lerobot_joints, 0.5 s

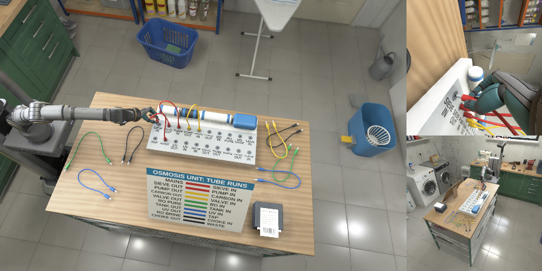R joints 15 47 32 61 15 32 -105, 708 104 86, 67 -13 -74, 19 98 0, 3, tips 13 28 104, 13 48 106, 5 38 53. Torso joints 467. Base. Camera 1011 -502 1191, -5 45 -89, 99 14 2
{"j1.pos": 15.2, "j2.pos": 46.7, "j3.pos": 32.3, "j4.pos": 61.0, "j5.pos": 14.6, "j6.pos": 32.4, "j7.pos": -104.9, "grip.pos": 3, "thumb_x.pos": 13.3, "thumb_y.pos": 27.7, "thumb_z.pos": 104.3, "index_x.pos": 13.3, "index_y.pos": 47.9, "index_z.pos": 105.6, "middle_x.pos": 5.0, "middle_y.pos": 37.9, "middle_z.pos": 52.9, "t1.pos": 466.7, "forward.pos": 0.0, "left.pos": 0.0, "turn_left.pos": 0.0}

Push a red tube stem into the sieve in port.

{"j1.pos": 14.4, "j2.pos": 48.2, "j3.pos": 32.0, "j4.pos": 59.6, "j5.pos": 14.3, "j6.pos": 32.3, "j7.pos": -105.0, "grip.pos": 0, "thumb_x.pos": 15.9, "thumb_y.pos": 50.3, "thumb_z.pos": 95.3, "index_x.pos": 18.0, "index_y.pos": 25.7, "index_z.pos": 95.2, "middle_x.pos": 5.0, "middle_y.pos": 37.8, "middle_z.pos": 52.7, "t1.pos": 466.7, "forward.pos": 0.1, "left.pos": -0.2, "turn_left.pos": 0.0}
